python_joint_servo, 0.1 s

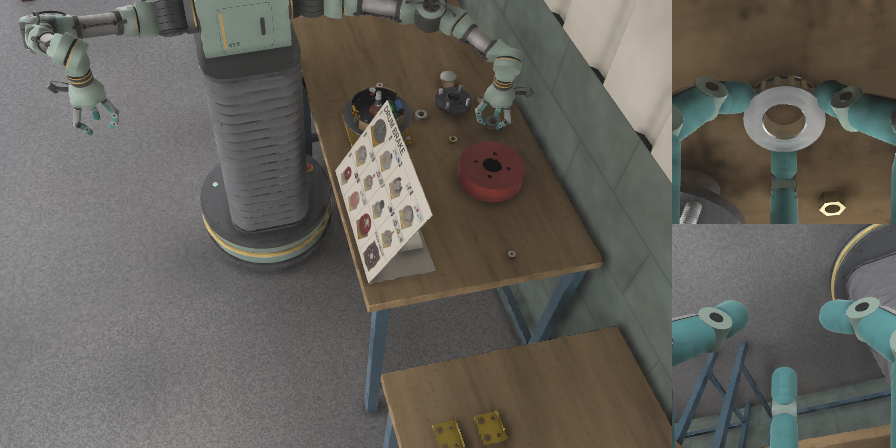R joints 132 75 -109 106 -126 138 29, 379 -449 272, 0 0 -100, -64 77 0, 50, tips 0 -33 147, 29 16 147, -29 17 147. L joints 91 70 -114 38 -98 91 -43, 405 729 38, 0 0 -100, 95 31 0, 42, tips 0 29 146, 24 -15 146, -26 -15 146. Torso joints 336. Base. Camera 1788 -127 1518, -59 14 -80, 24 97 0
right.servo_j([2.308, 1.308, -1.902, 1.846, -2.207, 2.412, 0.504])
right.gripper.move(0.050)
right.move_thumb(0.000, -0.033, 0.147)
right.move_index(0.029, 0.016, 0.147)
right.move_middle(-0.029, 0.017, 0.147)
left.servo_j([1.594, 1.218, -1.990, 0.655, -1.715, 1.591, -0.754])
left.gripper.move(0.042)
left.move_thumb(0.000, 0.029, 0.146)
left.move_index(0.024, -0.015, 0.146)
left.move_middle(-0.026, -0.015, 0.146)
torso.move(0.336)
base.move(0.000, 0.000, 0.000)

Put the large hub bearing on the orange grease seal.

right.move_index(0.028, 0.017, 0.147)
right.move_middle(-0.028, 0.017, 0.147)
left.servo_j([1.653, 1.229, -2.005, 0.672, -1.760, 1.636, -0.762])
left.gripper.move(0.028)
left.move_thumb(0.000, 0.014, 0.140)
left.move_index(0.006, -0.004, 0.137)
left.move_middle(-0.007, -0.003, 0.137)
